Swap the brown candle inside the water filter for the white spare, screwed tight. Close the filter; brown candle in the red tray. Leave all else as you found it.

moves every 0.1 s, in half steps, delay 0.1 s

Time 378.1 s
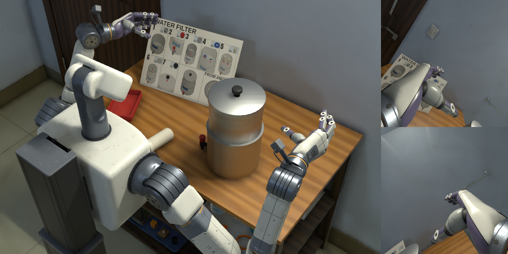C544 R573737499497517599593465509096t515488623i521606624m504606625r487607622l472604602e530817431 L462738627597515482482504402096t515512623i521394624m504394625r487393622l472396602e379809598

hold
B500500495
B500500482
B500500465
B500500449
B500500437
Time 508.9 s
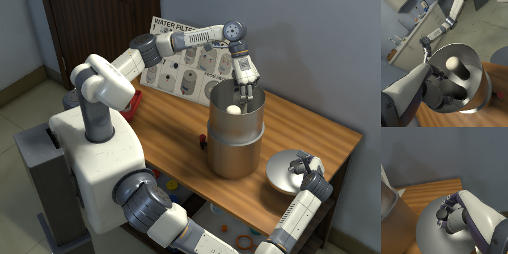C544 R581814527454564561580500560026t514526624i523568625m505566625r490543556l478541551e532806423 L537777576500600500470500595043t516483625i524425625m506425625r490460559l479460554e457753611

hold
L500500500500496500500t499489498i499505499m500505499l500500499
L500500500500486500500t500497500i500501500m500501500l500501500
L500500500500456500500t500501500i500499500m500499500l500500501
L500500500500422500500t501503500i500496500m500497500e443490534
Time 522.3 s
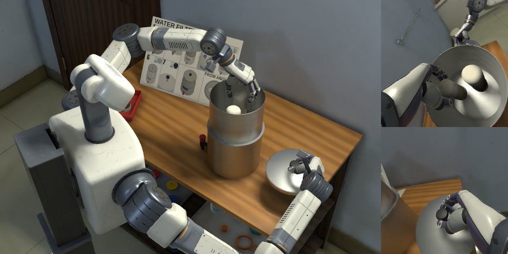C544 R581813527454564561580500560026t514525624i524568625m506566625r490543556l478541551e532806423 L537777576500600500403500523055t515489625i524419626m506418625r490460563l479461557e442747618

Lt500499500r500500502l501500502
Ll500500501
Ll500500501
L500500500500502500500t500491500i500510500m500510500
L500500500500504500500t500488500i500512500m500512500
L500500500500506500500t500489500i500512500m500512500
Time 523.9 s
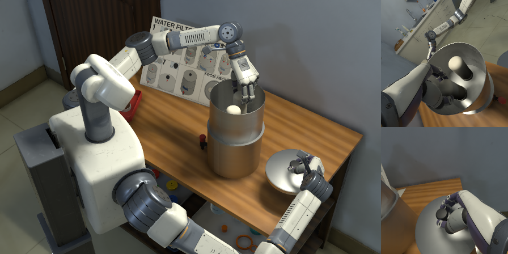C544 R581814527454564561580500560026t516525625i524568625m506566625r490543556l478541551e532806423 L538777576500600500460500592042t516483624i524425626m506425625r490460560l479460554e454752612

hold
Lr499499498l500499498
Lm500507498l500499499
L500500500500498500500t499493499i500504499m500503499r500499500
L500500500500494500500t500501500i500499500m500499500r501501501l500501501
L500500500500468500500t500502500i500497500m500498500
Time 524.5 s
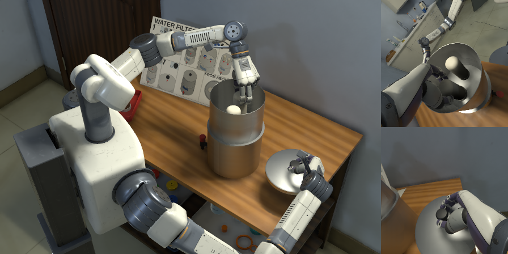C544 R581813527454564561580500560026t516525625i524568625m506566625r490543556l478541551e532806423 L537778576500600500470500595043t516483624i524426626m506425625r490459557l479459552e457752611

L500500500500434500500t500504500i500496500m500496500
Rt502523493i498487496 L499500502500404500500t500505500i500493500m500494500r500500502l500500502e434484537
L499498502500392500500t500504500i499495500r499500503l501501503
L498498499499388497500t499501500m500498500r499501503l500501505
L499498497499390497500r499499505
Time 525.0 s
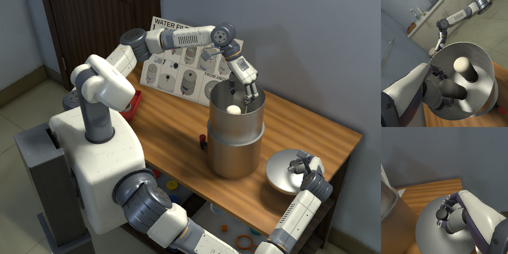C544 R581814527454564561580500560026t515525624i524568625m506566625r490543556l478541551e532806423 L538778576499600501426499567055t516489625i524419626m506419625r491460560l479461554e446750616

L499498497499410497500i500501500r500499504e479464505
L500498500498448499500r500499503l501500502
Lr500500502
hold
L500502500r500500501
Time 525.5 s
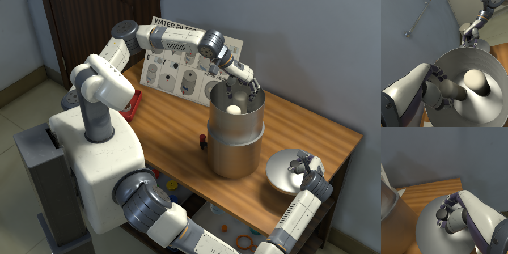C544 R581813527454564561580500560026t515525624i524568625m506566625r490543556l478541551e532806423 L538777576500600500401500514055t515488624i524419626m506419625r490460565l479461559e441744618

hold
hold
Lm500499500
hold
L498502499
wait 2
Rt505523493
L500498500t500495500i500505500m500505500
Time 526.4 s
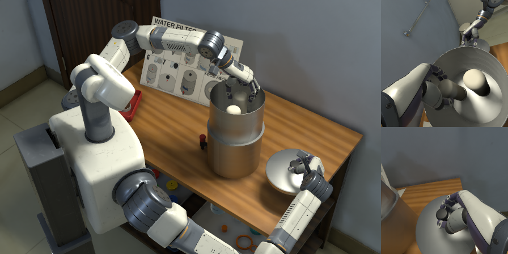C544 R581814527454564561580500560026t515525624i524568625m506566625r490543556l478541551e532806423 L537778576500600500401500514055t515488624i524419626m507418625r490460566l479461559e441744618

Lt500488500i500512500m500512500
Lt500488500i500512500m500512500
Lt500496500
L498502499t501487498i499505499m500504498r500500499
L498508499t502472493i498512497m499510496r500500497l500499498
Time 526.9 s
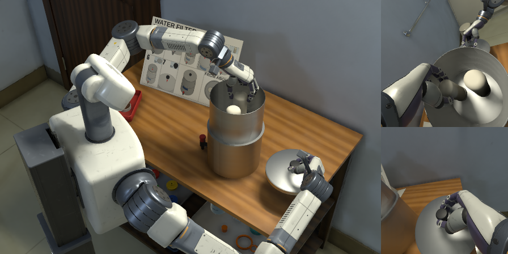C544 R582814527454564561580500560026t516525625i524568625m506566625r490543556l478541551e532806423 L538777576500600500401500514044t515484625i524426626m507426626r490460566l479461559e441744618

L497512501t504460486i498518494m499516493l501500497
L500514500t504462487r500500497l501500497
L500516500t504461486i498522494m500520493r500500497l501500497
L500516500t504462487r500500497
L500518500r500500497l500500498
Rt502523493 Lr500500497l500500498
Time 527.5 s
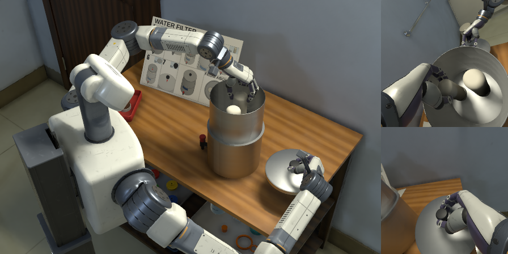C544 R581813527454564561580500560026t516525625i524568625m506566625r490543556l478541551e532806423 L537778576501600500401501514041t515481624i524426625m506425625r490460561l479461555e441744618

L500520500
L500520500501502503500
L500520500501504503500t504461487r500499498l500499499
L500520500501510503500
L500520500499518502500
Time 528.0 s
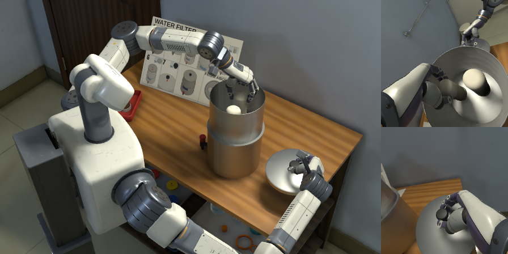C544 R581813527454564561580500560026t515525624i524568625m506566625r490543556l478541551e532806423 L537778576501600500401501515041t515481624i524426625m506425625r491460558l479461553e441744618

L500520500499530502500r499499499l500499499
L502520501499540502500
L502520501501546503500
L502520501501546503500t505461487r500498499l500499499
L502520501499542502500
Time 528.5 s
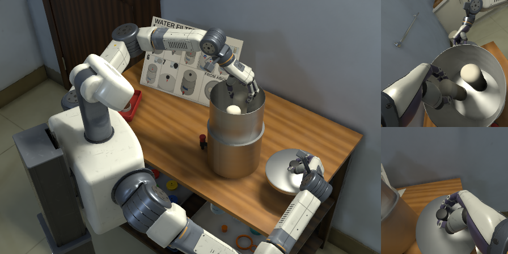C544 R581813527454564561580500560026t515525624i524568625m506566625r490543556l478541551e532806423 L537778576501600500408500538041t514481624i524426625m506425625r490459556l478459551e442747618

L500520500499536502500
L500520500500534500500
L500520500502534501500
Rt504523493 L502522501501534503500
L502520501501534503500
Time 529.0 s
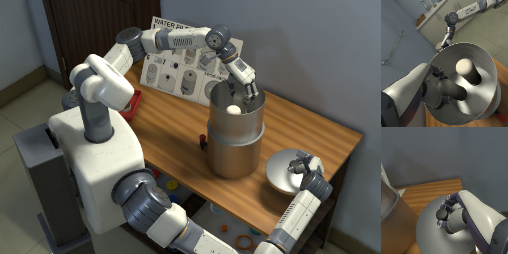C544 R581813527454564561580500560026t515525624i524568625m506566625r490543556l478541551e532806423 L537778576501600500423501564041t514482624i524426625m506425625r490457556l478458551e445750617

L502520501499534502500
L500520500499534502500
L500522500501534503500
L500520500501534503500
L500520500501534503500
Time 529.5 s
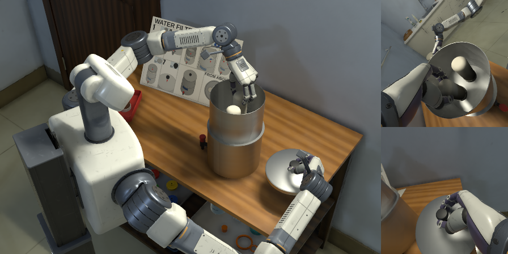C544 R581813527454564561580500560026t515525624i524568625m506566625r490543556l478541551e532806423 L537778576501600500442500581041t517482624i524426625m506426625r490457556l478458551e450752615

L500520500499534502500
L500520500499536502500
L498520499499534502500
L498520499501524503500
Lt497460486m500517494
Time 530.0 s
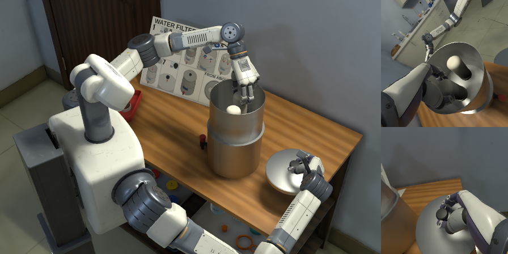C544 R581813527454564561580500560026t515525624i524568625m506566625r490543556l478541551e532806423 L538778576501600500464500593041t520482624i524426625m506427625r490457556l478458551e456753611

L497520501t499460486m500517494
L497520501499504502500
hold
hold
L500494500500502500500t498477495i499512498m501510497
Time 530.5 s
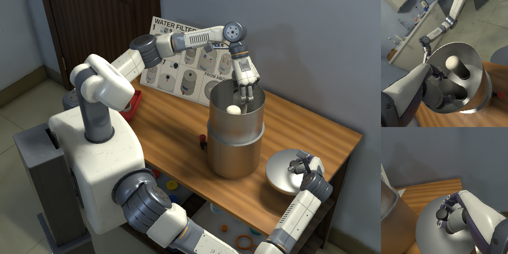C544 R581813527454564561580500560026t515525624i524568625m506566625r490543556l478541551e532806423 L538778576500600500468500595040t521482624i523426625m505427624r490457556l478458551e457753611

L498490499t500498500i500501500m500501500
L497490498500496500500t500502500i500498500m500498500
L496492499500484500500t499504500i500497500m500496500
L497492501500454500500t498507500i500493500m500493500r500501502l500501501
L499498502500424500500t496506500m501493500r500502504l500501503
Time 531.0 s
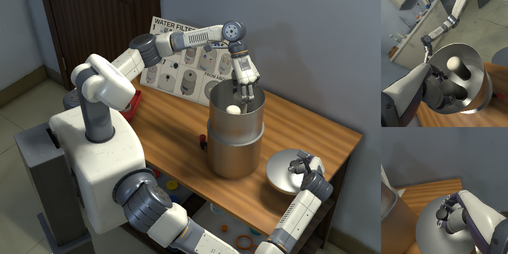C544 R581813527454564561580500560026t515525624i524568625m506566625r490543556l478541551e532806423 L537777576500600501462499593047t521485625i524423626m505424625r490457556l478458551e456753611

L499500502500400500500t495502500i500497500m501496500l501502506e435482535
L500502500499390497500r500501506l500500504
L498498499499390497500l500500502
L499500497499398497500t499499500r500500504l500500502
L501498498498430499500t499499500r500500502e486470503
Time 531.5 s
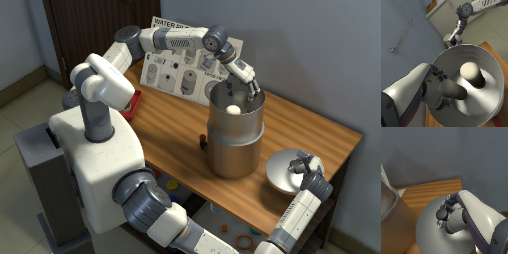C544 R581813527454564561580500560026t515525624i524568625m506566625r490543556l478541551e532806423 L537777576500600501407499537055t516489625i524419626m506419625r490459563l478460556e443749618

L501500498498466499500r500500502
Lr500500502l500500502
hold
hold
L500500500l501500501
Lt500491500i500509500m500509501l501501501
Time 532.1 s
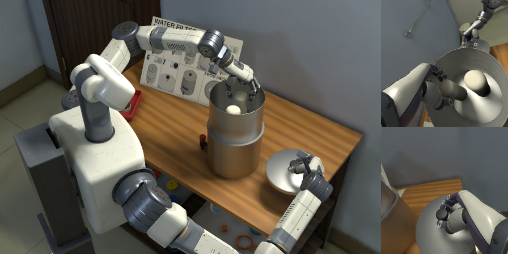C544 R581813527454564561580500560026t515525624i524568625m506566625r490543556l478541551e532806423 L537777576500600500401500515055t515488625i524419626m506419625r490459566l478460559e442745618

L500504500t500488500i500512500m500511501
Lt500489500i500512500m500512500
Rt505523493 L500504500500502500500t500497499i500502499m500501499
L500508500500506500500t501481496i499508498m500507497r500500498l500500498
L500512500500510500500t502467490i498515496m500513494r500500497
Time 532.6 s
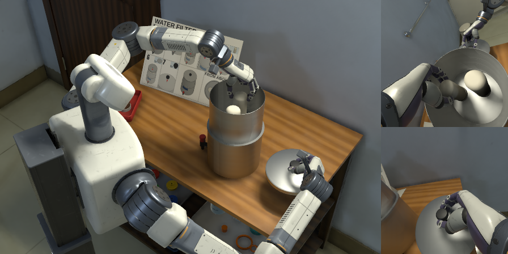C544 R581813527454564561580500560026t515525625i524568625m506566625r490543556l478541551e532806423 L538777576500600500401500515044t515484625i524426626m506425626r490459566l479461560e442745618

L499514502500516500500t503461488i498518496m500517494l501500497
L500516500501524503500i498518495r500500497l501499497
L500516500501530503500t501462487i498521495m500518494r500500497
L501518498501534503500l500500498
L501520498499534502500t498462487r500500497l500500498
